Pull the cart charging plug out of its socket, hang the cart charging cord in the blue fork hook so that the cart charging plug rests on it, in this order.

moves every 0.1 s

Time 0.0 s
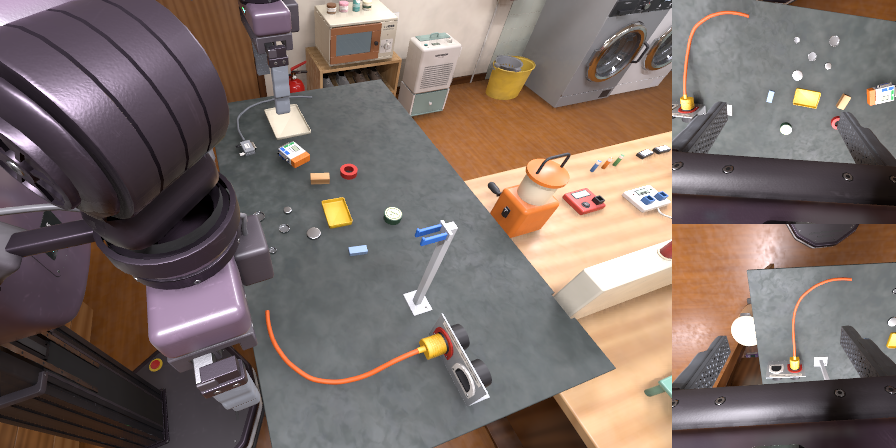C550 R479575280500600500464500593110e423512228 L477574376500600500464500593110e399507391

R498499501 L498500501
B500499504
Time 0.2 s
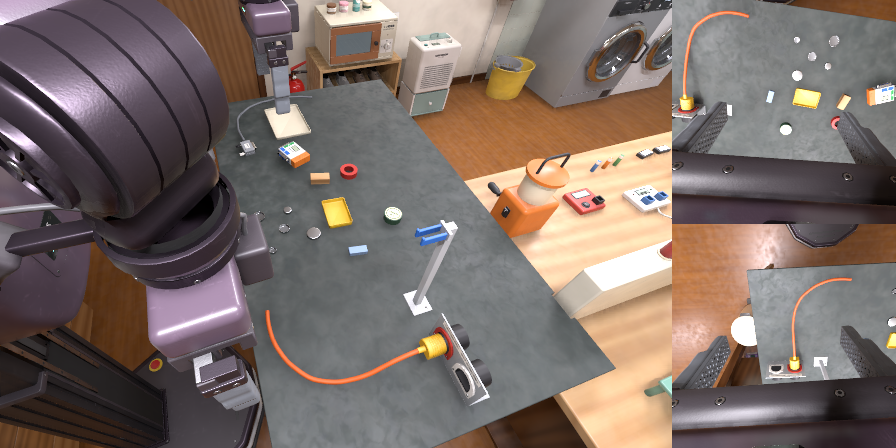C550 R479575280500600500464500593110e423512228 L477574376500600500464500593110e399507391

B499498514
B499495527
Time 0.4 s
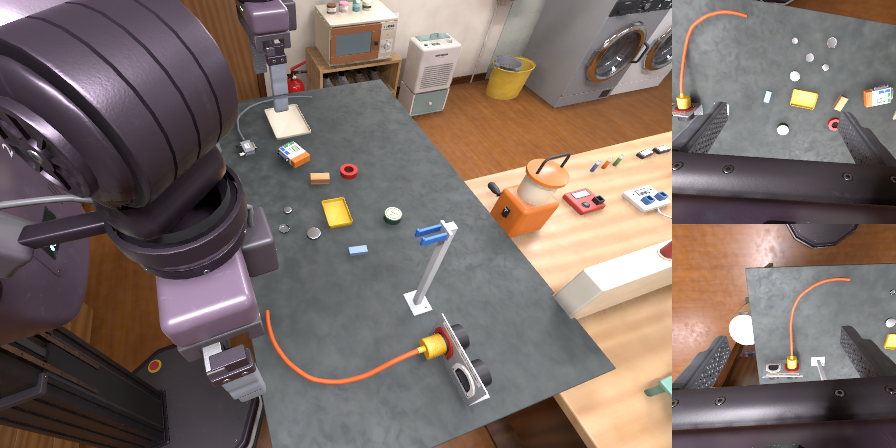C550 R480575282500600500462500592110e425512228 L475574378500600500462500592110e398507391

B499492540
B499490551
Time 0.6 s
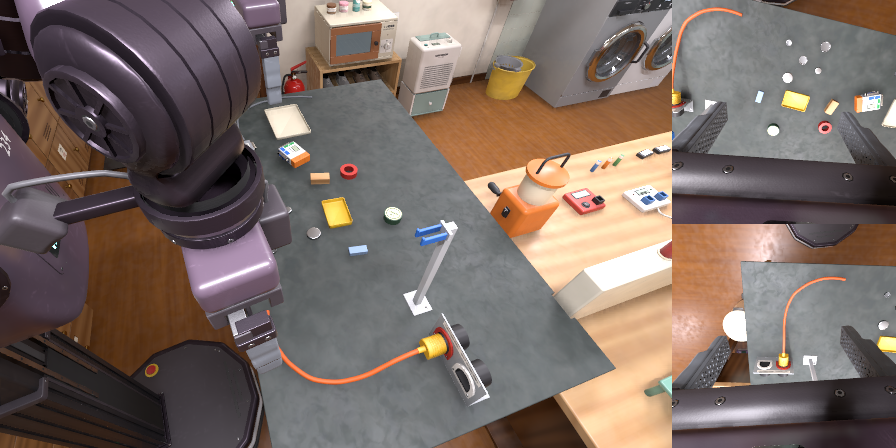C550 R482575288500600500455500589110e430512230 L471574383500600500455500589110e394507391

L499499500 B498489560
B498488567
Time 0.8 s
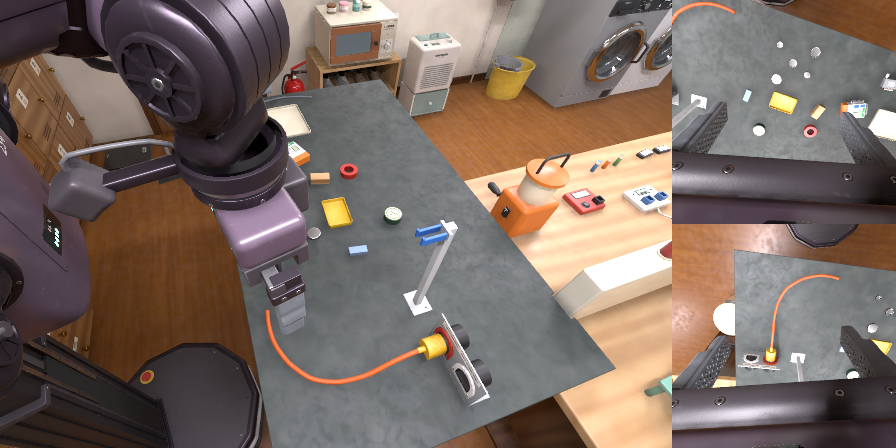C550 R485575296500600500447500585110e438512233 L465574390500600500447500585110e387507390

B498487571
B498487573
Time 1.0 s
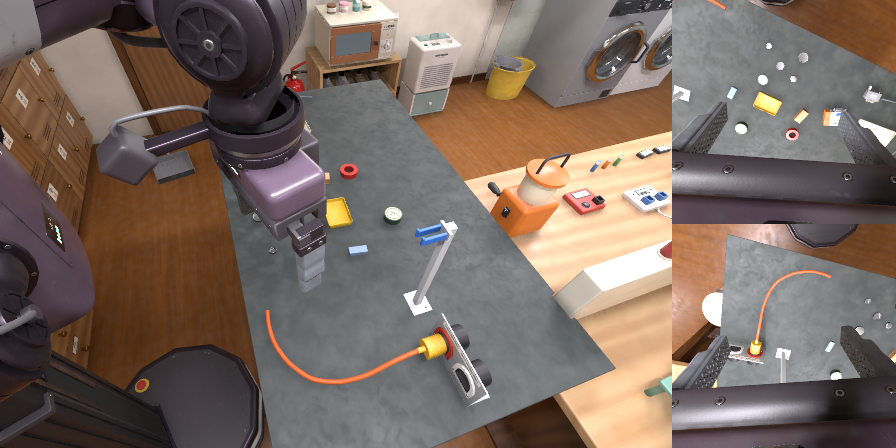C550 R487575306500600500438500578110e447511238 L456574397500600500438500578110e380507388

B498487572
B498488568
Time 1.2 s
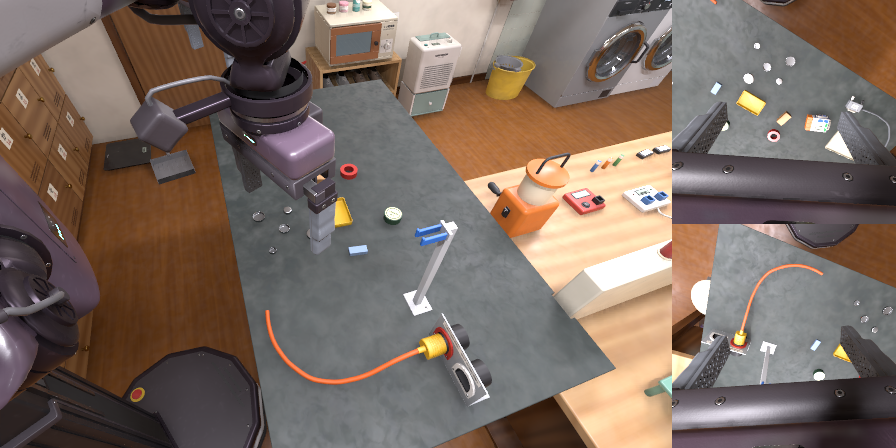C550 R487575315500600500429500571110e456511244 L447574403500600500429500571110e372507386

B498489562
B498490554
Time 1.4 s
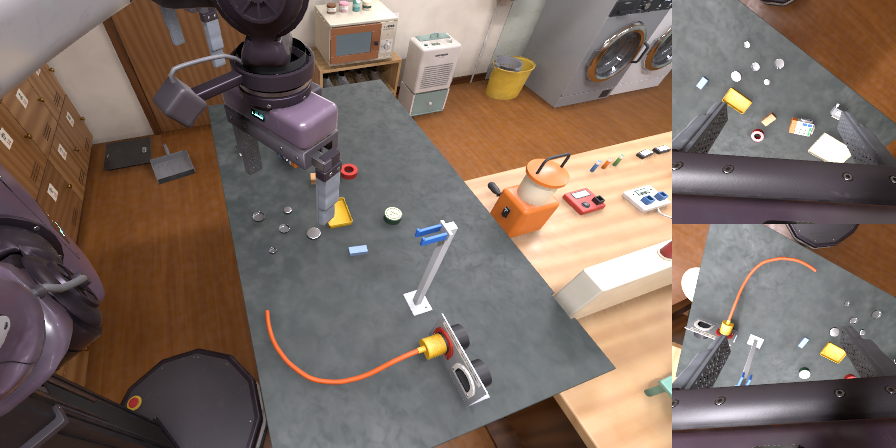C550 R487575324500600500423500564110e463511250 L439574407500600500423500564110e365507383

B499492543
B499494531
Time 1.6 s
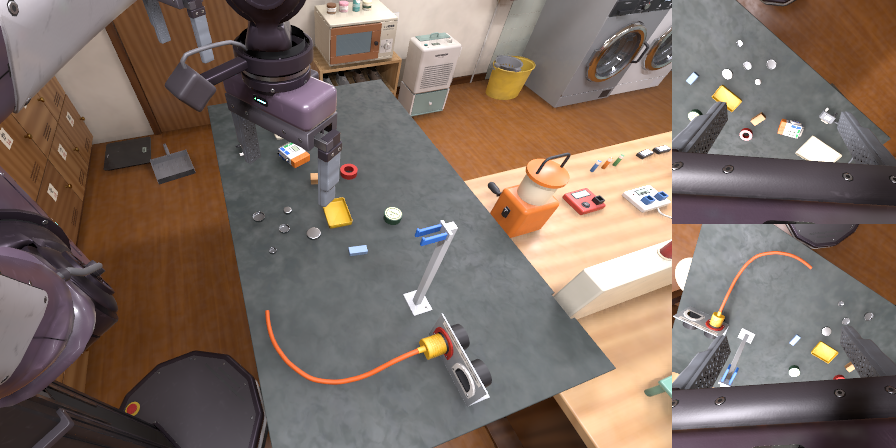C550 R487575329500600500419500559110e468511254 L433574409500600500419500559110e361507380

B499497518
hold
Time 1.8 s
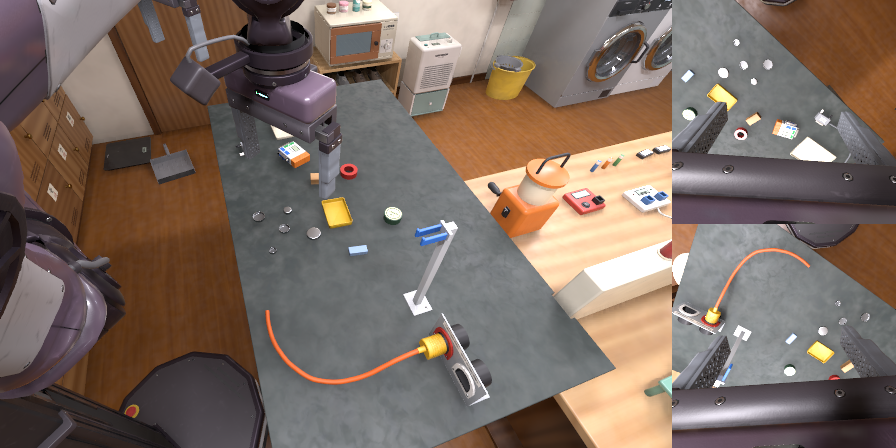C550 R487575331500600500418500557110e469511256 L431574410500600500418500557110e359507379

hold
hold
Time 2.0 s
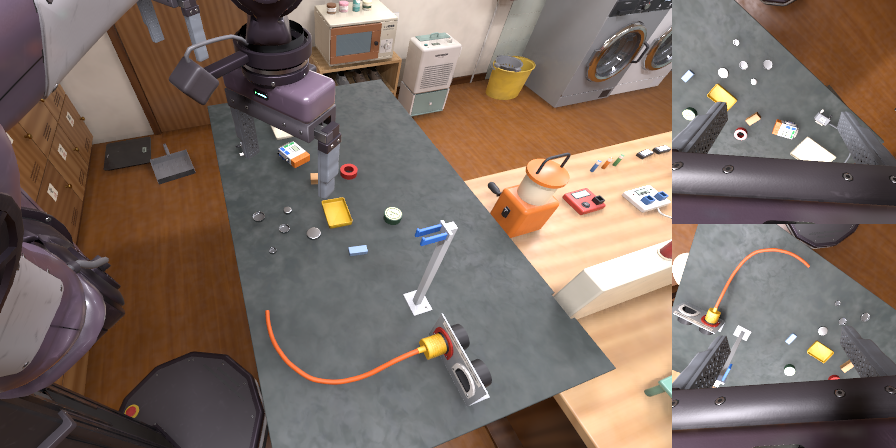C550 R487575331500600500418500557110e469511256 L431574410500600500418500557110e359507379

hold
hold
R503506498500501500462e500500499
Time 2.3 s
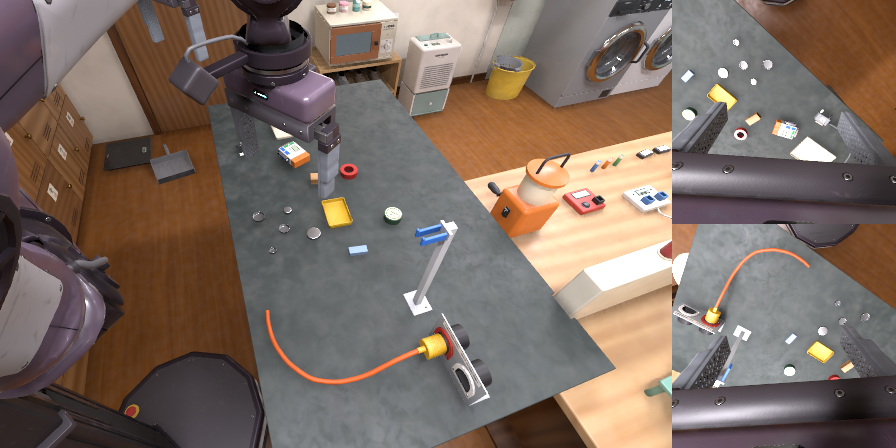C550 R487575331500600500418500557110e469511256 L431574410500600500418500557110e359507379

R509515495500503499500e501502496
R516525492501505499500e509509493
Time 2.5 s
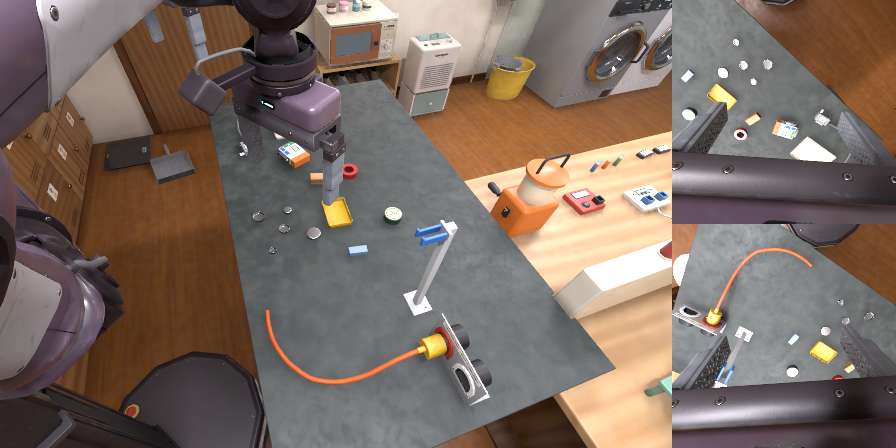C550 R489578330500600500419500559110e469512255 L431574410500600500418500557110e359507379

R523532490501507499500
R527537490501508498500
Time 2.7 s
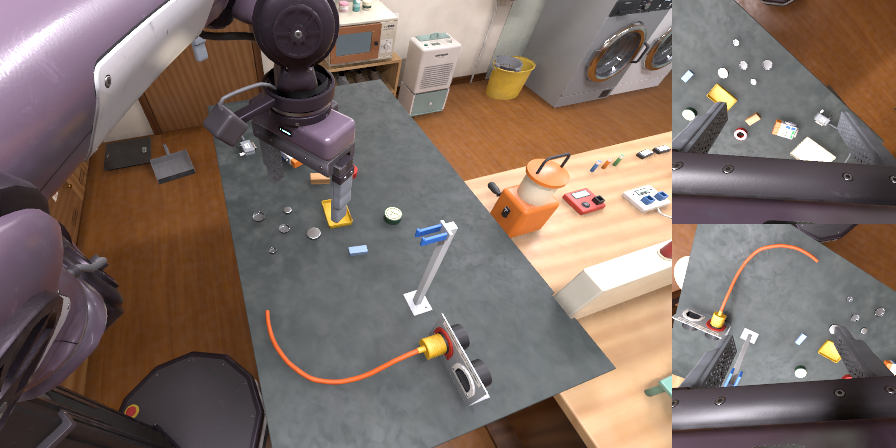C550 R494585328501600501423500563090e473515253 L431574410500600500418500558110e359507379

R528541489501509498500
R528541489502509498500e513512495
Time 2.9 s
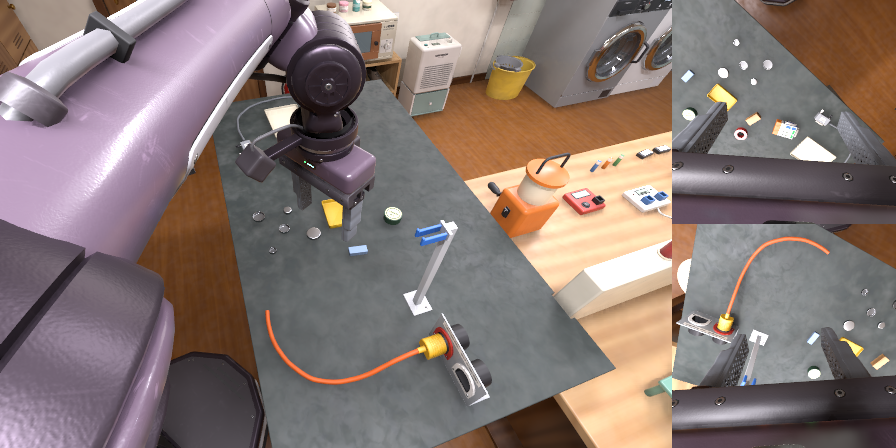C550 R501595325502600501427500569072e478520251 L432574410500600500418500558110e359507379

R527540489502509497500e510509498
R527540490501509497500e515513500
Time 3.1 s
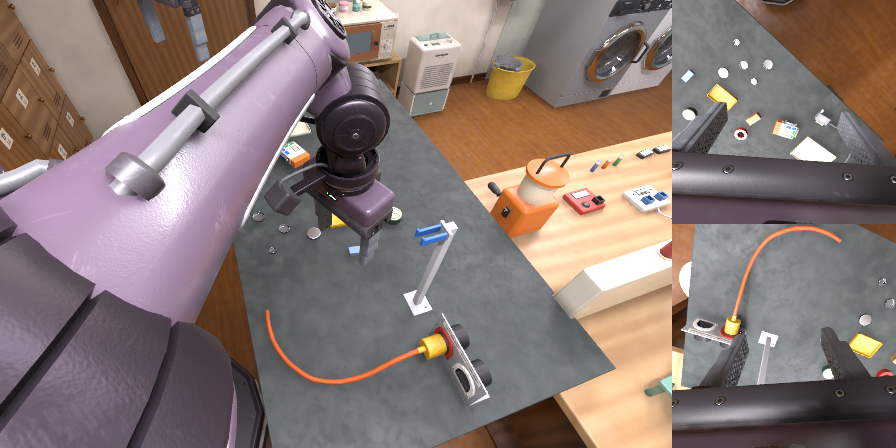C550 R507604323503600502432501573072e480522250 L432574410500600500418500557110e359507379

R527541490501508498500e518517502
R528541491501508498500e520520501
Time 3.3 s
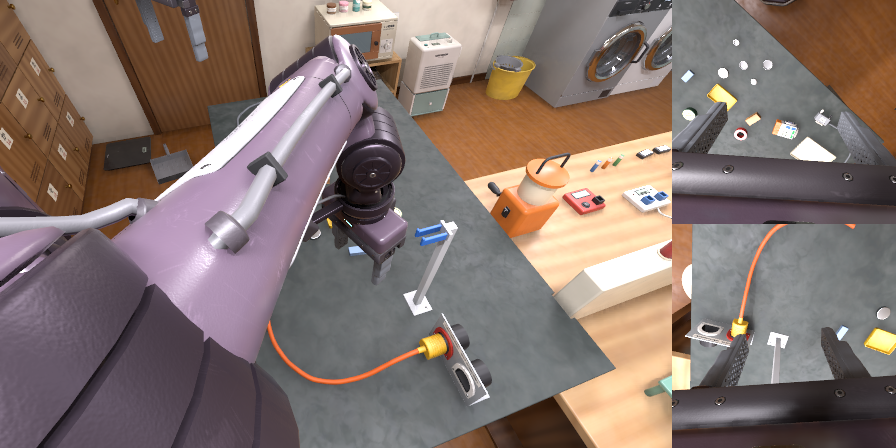C550 R513614321504600502437501578072e484526250 L431574410500600500418500557110e359507379

R528541491502509497500e522525501
R528542491501509497500
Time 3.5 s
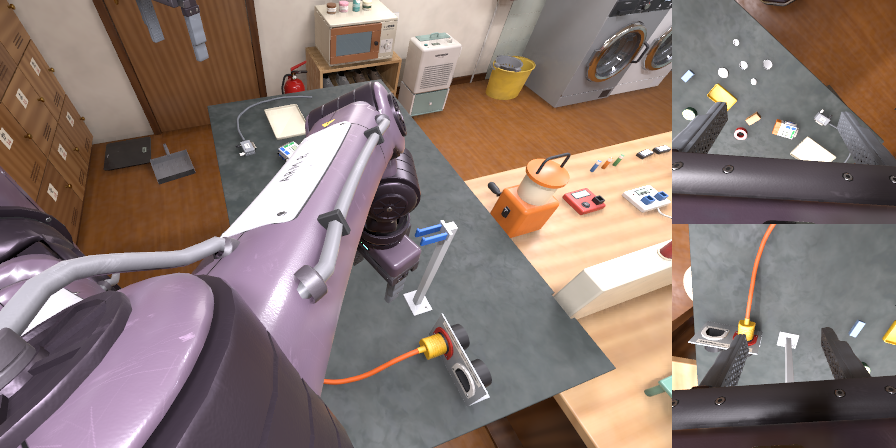C550 R520623319506600503442501582072e489531250 L432574410500600500418500557110e359507379

R527542492501509497500
R527541492501509497500
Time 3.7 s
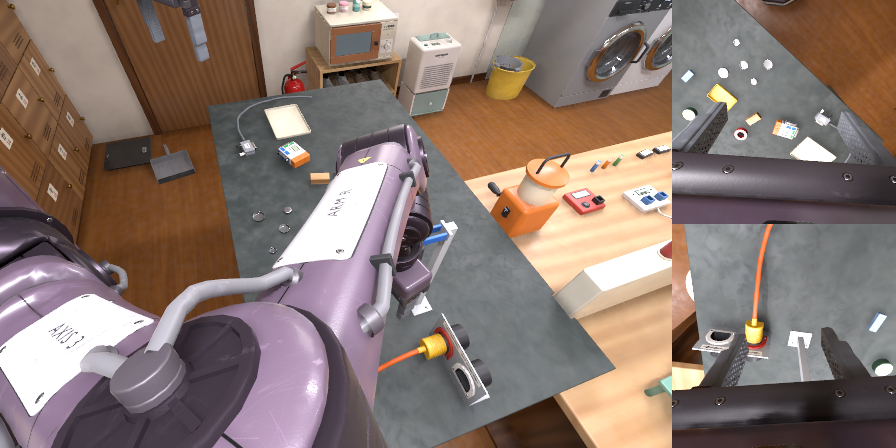C550 R526633317508600503448501585072e493536251 L432574409500600500418500557110e359507379

R527541493502509498500
R527542494502508498500
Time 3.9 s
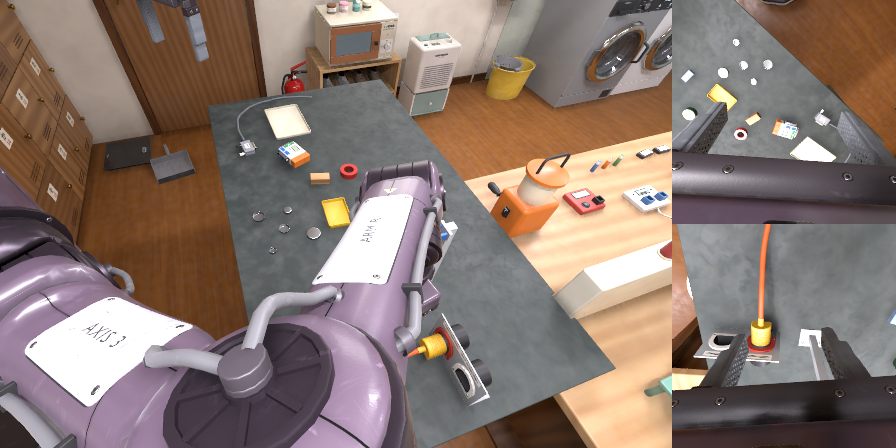C550 R531640316509600503452501588072e496541252 L432574410500600500418500557110e358507379

R527542494501508498500e516521514
R526540495501508497500e515520516
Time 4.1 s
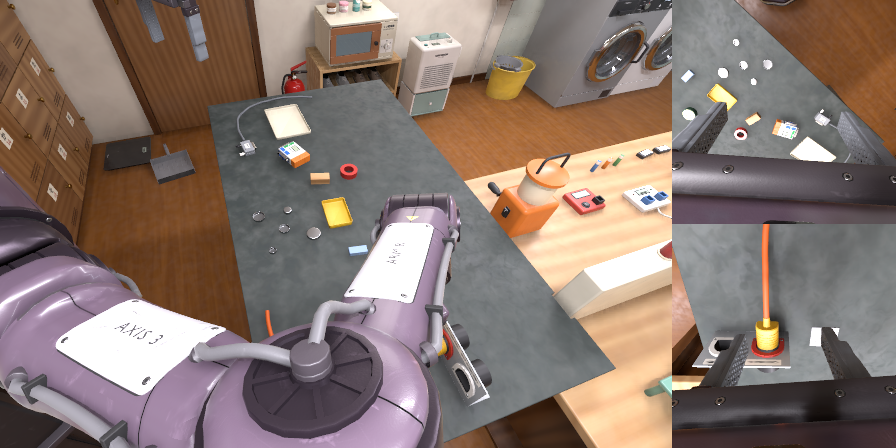C550 R537650314510599504458500591072e500546254 L431574410500600500418500557110e358507379

R523537497501508497500e514520517
R517528498501506498500e510514514
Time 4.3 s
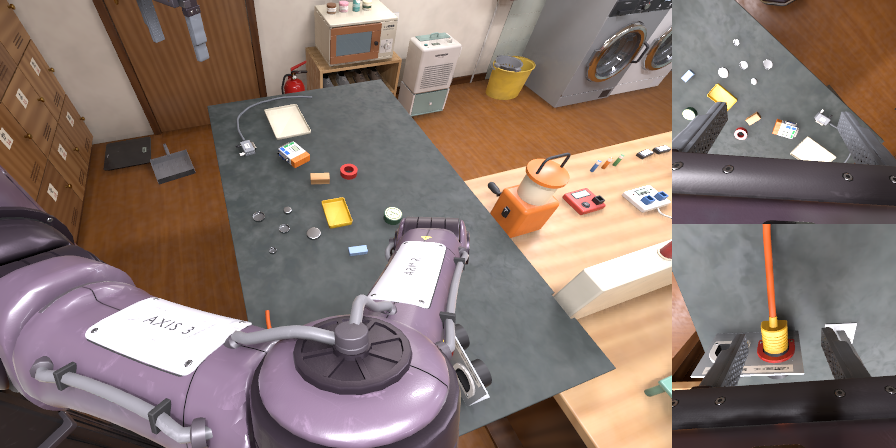C550 R543659313512599504464501593072e503550257 L432574410500600500418500557110e358507379

R511518499501504499500
R505508500
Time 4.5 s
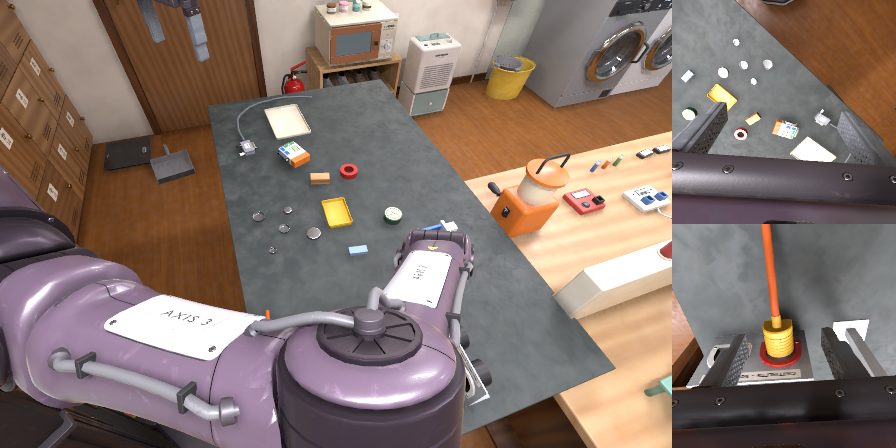C550 R546665313512599503468501595072e504552259 L432574410500600500418500558110e358507379

hold
R499498500501500499500
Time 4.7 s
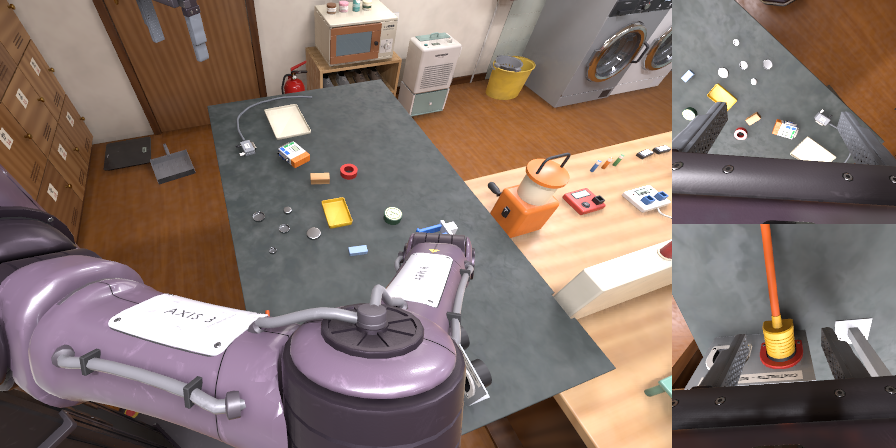C550 R547667313513599504469501595072e504552260 L432574410500600500418500557110e358507379

hold
hold
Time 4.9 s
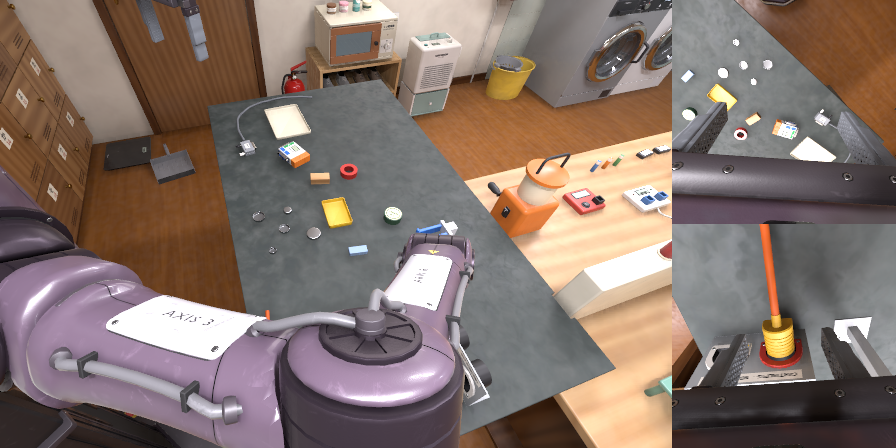C550 R547666313513599504469500595072e504553259 L431574410500600500418500557110e358507379

hold
hold
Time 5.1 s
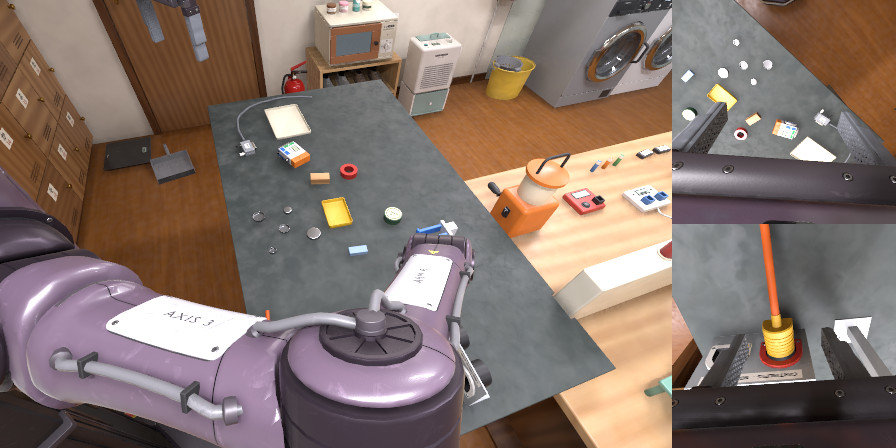C550 R547666313513599504469500595072e504553259 L432574410500600500418500557110e358507379

R498498499
R497497499
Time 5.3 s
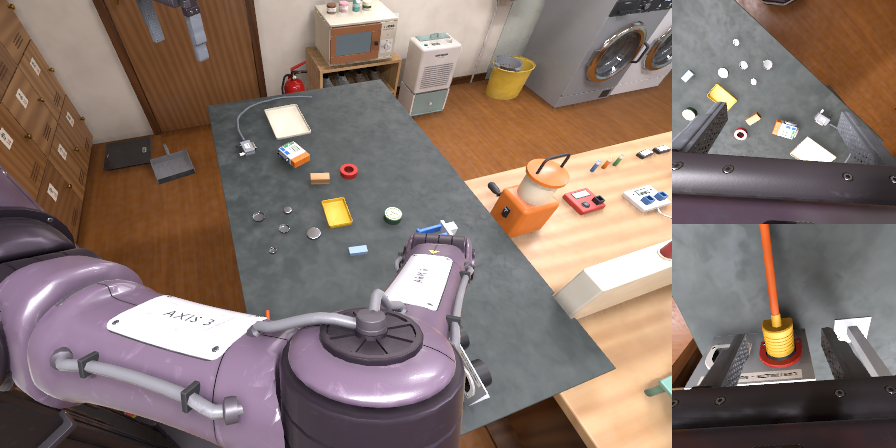C550 R547666313513599504469500595072e504553259 L432574410500600500418500557110e358507379

hold
hold
hold
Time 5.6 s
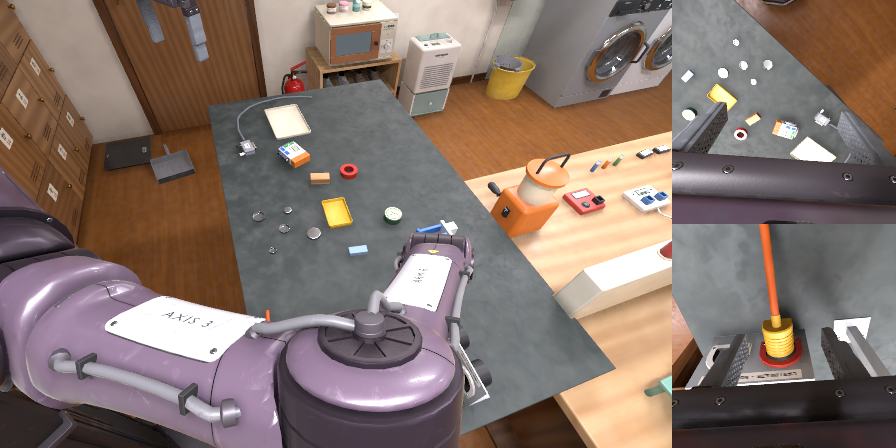C550 R547666313513599504469500595072e504552259 L431574410500600500418500557110e358507379

R503504499500500500486
R508510500
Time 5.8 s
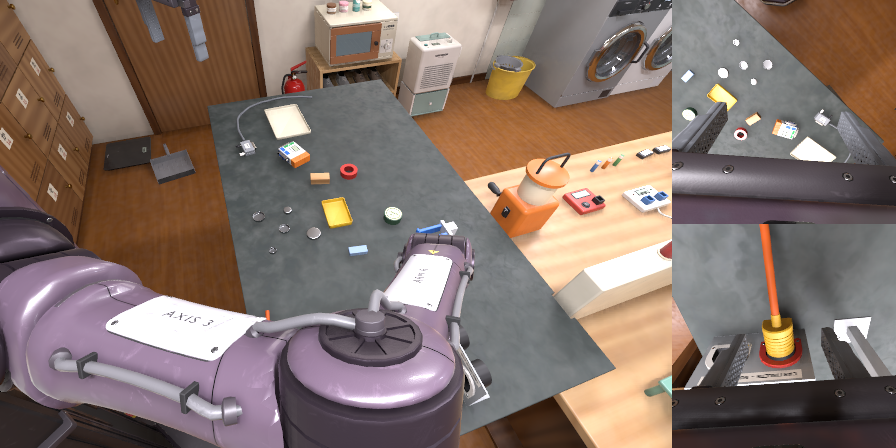C550 R548667313513599504469500595072e504553260 L431574410500600500418500557110e358507379

R513519500
R517525500
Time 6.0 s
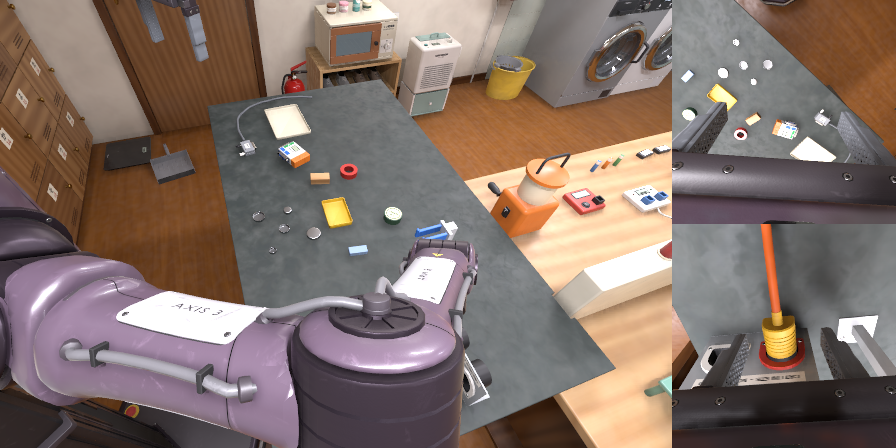C550 R550670313513599504469500595071e506554264 L431574410500600500418500557110e358507379

R516527501
R512525502
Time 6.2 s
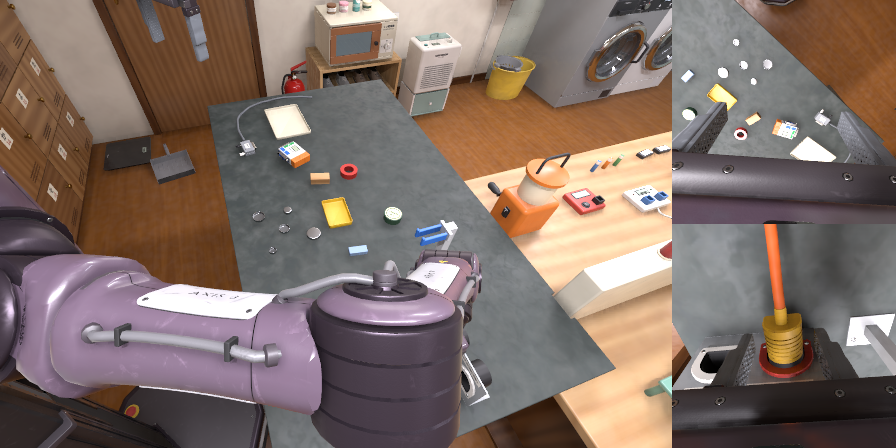C550 R555678313513599504469500595058e508557269 L432574410500600500418500557110e358507379

R507520501
R504514500
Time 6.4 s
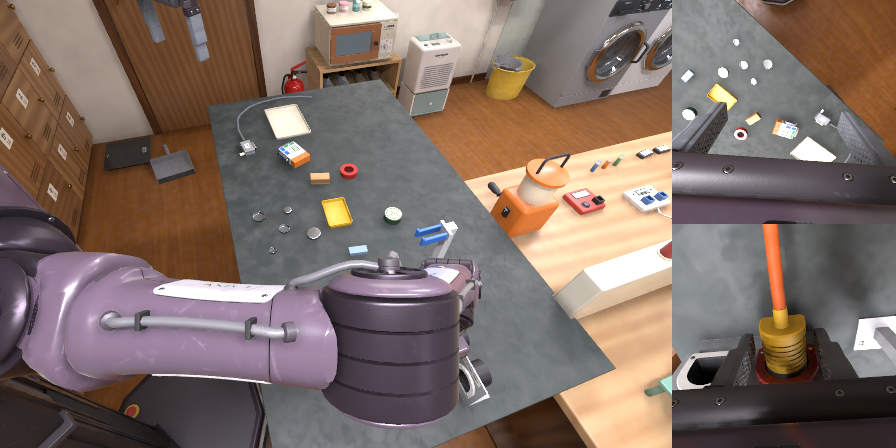C550 R557683314513599504469500595058e509560272 L432574410500600500418500557110e358507379

R501506500
hold
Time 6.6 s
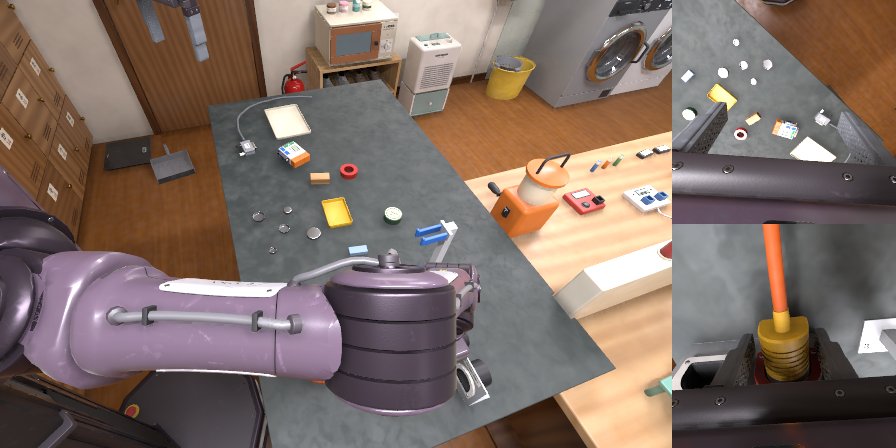C550 R558685314513599504469500595058e509561274 L432574410500600500418500557110e358507379

hold
R499499500500499500460
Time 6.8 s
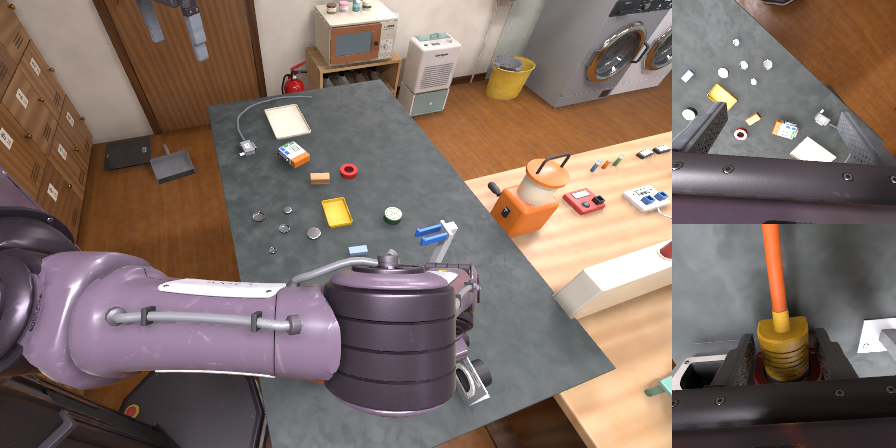C550 R558685314513599504469500595058e509561274 L431574410500600500418500557110e358507379

R499499500500499500460
R498498500500500500460
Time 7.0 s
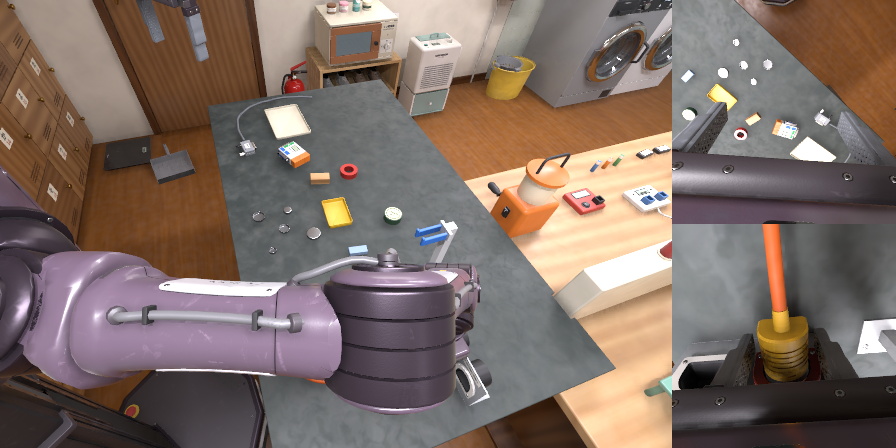C550 R558685314513599504468500595058e510561274 L432574410500600500418500557110e358507379

R498498499
hold
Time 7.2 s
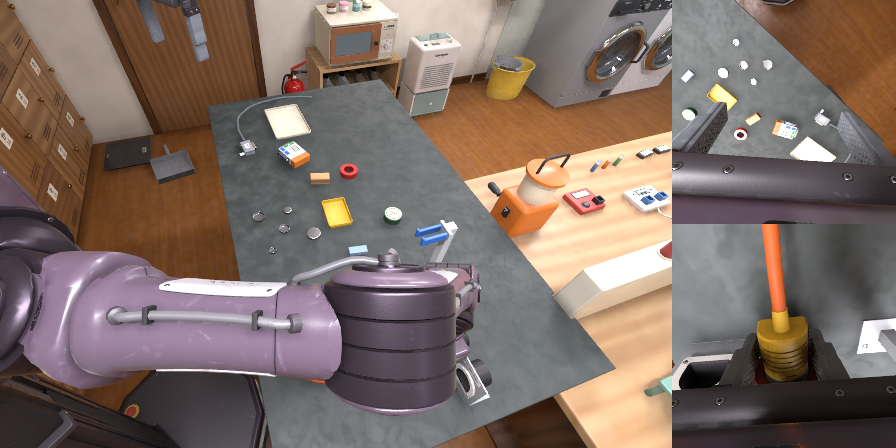C550 R558685314513599504468500595042e509561274 L432574410500600500418500557110e358507379

R499499499500500499460
R499498499500500499490
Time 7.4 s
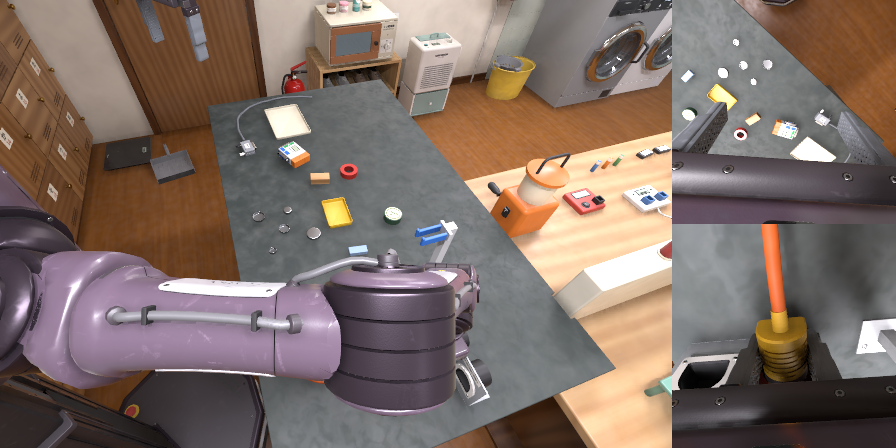C550 R558685314513599504468500595040e509561274 L431574410500600500418500557110e358507379

R499498499500500500490
R499498499500500500490
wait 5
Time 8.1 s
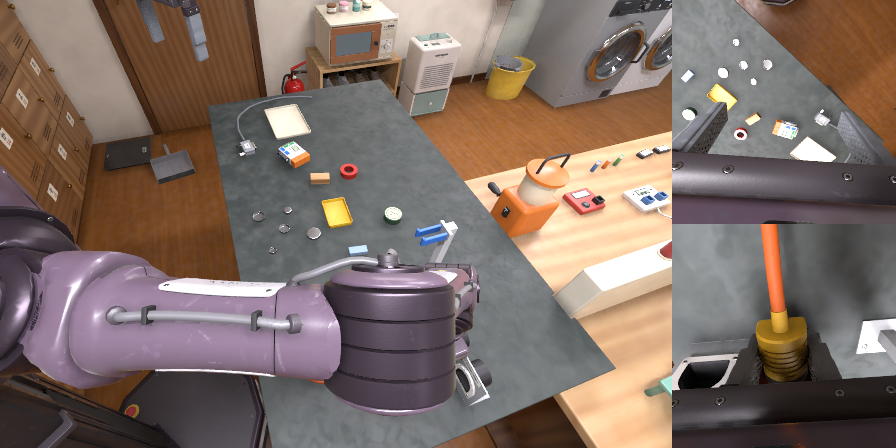C550 R558685314513599504468500595040e509561274 L432574410500600500418500557110e358507379

R492499496
R485499494
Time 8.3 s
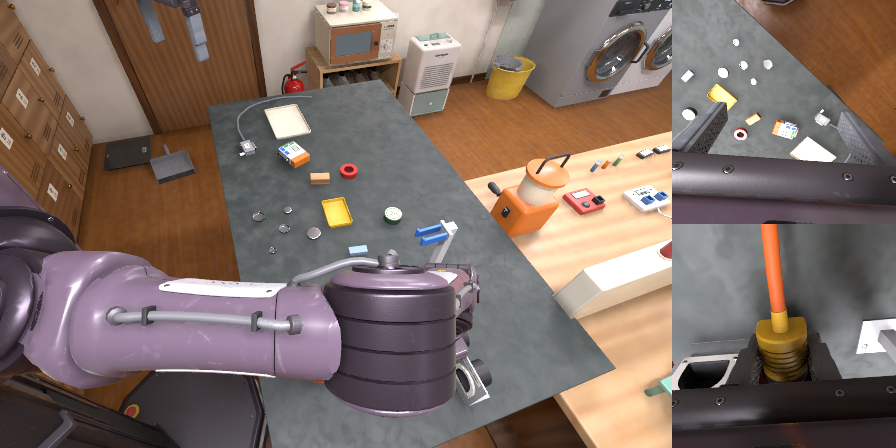C550 R558685314514599505468500595040e509561273 L432574410500600500418500557110e358507379

R476499491
R468499488
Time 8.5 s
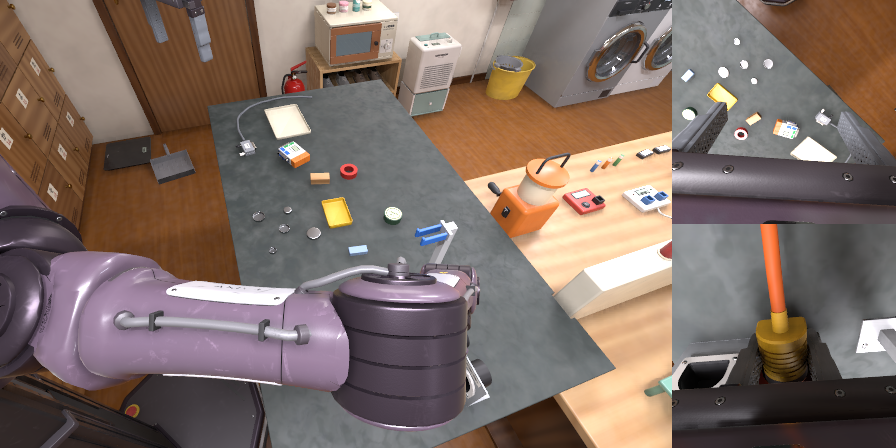C550 R558685314515599505468500595040e509560270 L433574410499600500418499557110e358507379

R461499486
R461498485
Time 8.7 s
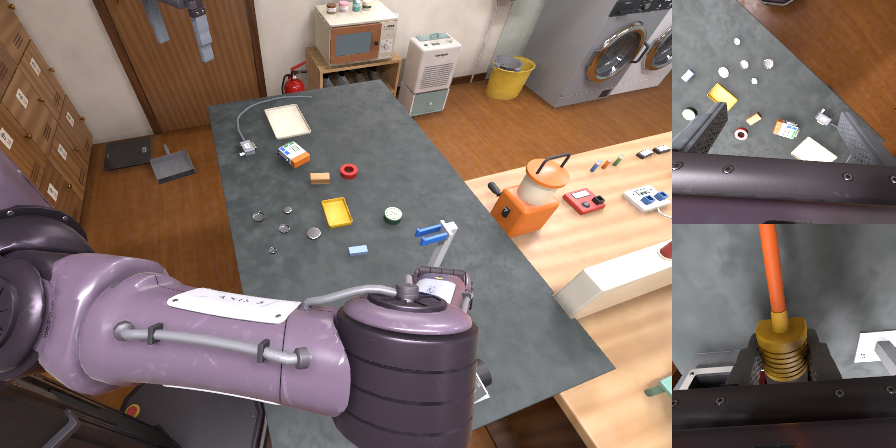C550 R550685311514599504468500595040e508560265 L433574410499600500418500558110e357507379

R485497494e500498502
R499500499e502498510
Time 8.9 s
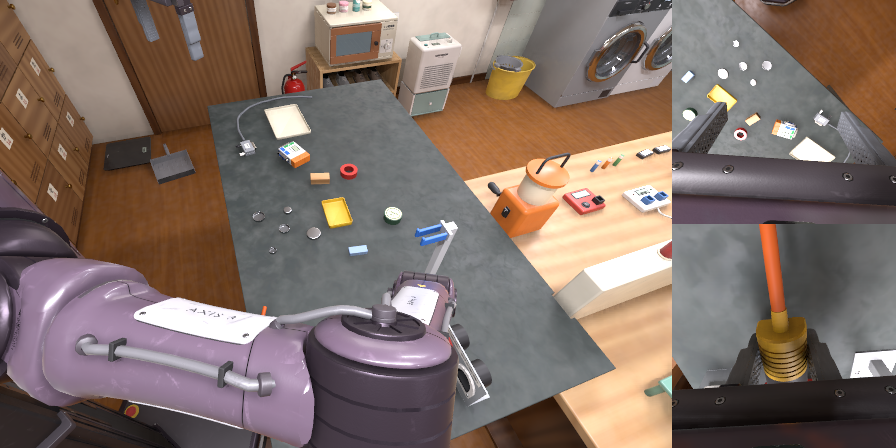C550 R545684309514599505468500595040e507560264 L429573409501600500418500558110e357507379

hold
hold
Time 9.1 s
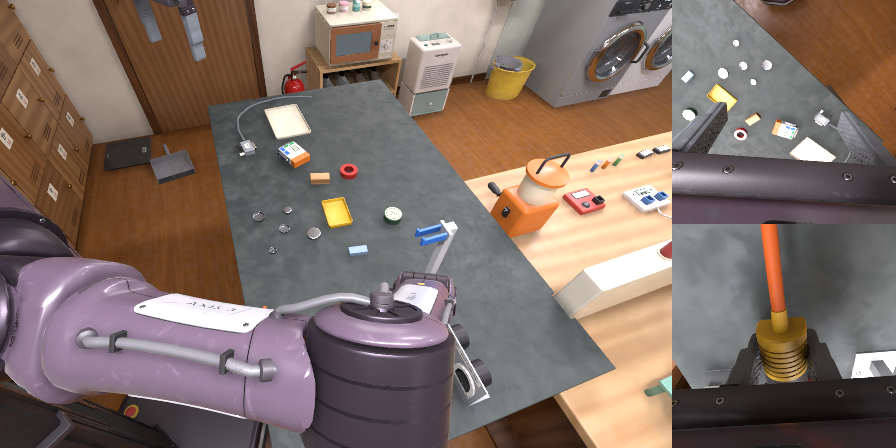C550 R546685310513599504468500595040e508560266 L431574410500600500418500558110e359507379

hold
hold
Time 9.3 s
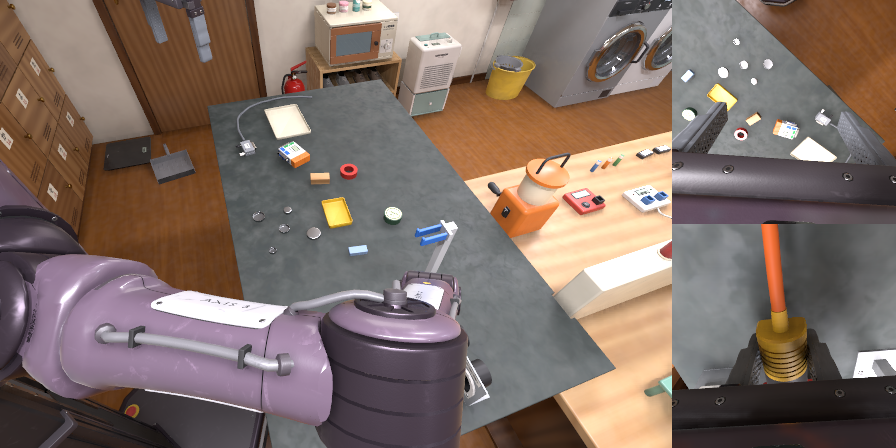C550 R547686310513599504468500595040e508560265 L433574410499600500418500558110e359507379

R495495498
R495495498
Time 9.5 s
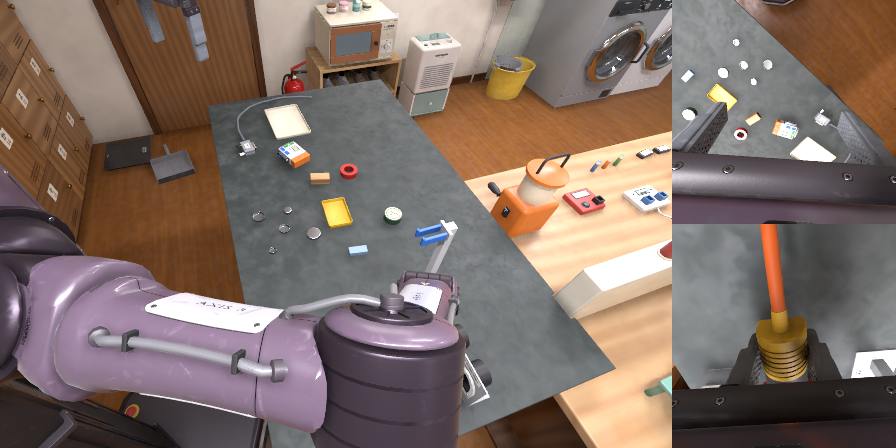C550 R546685310513599505468500595040e508560265 L431573409500600500418500557110e358507379

hold
R499498499
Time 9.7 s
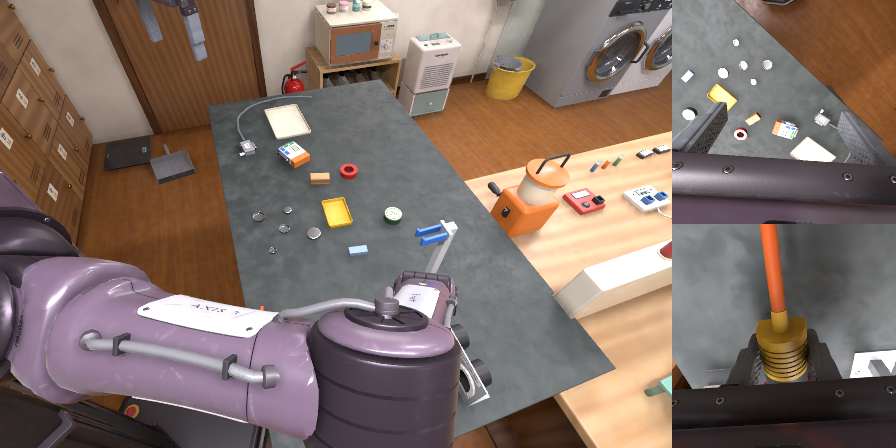C550 R545684310513599505468500595040e507560264 L431573409500600500418500557110e358507379

hold
hold
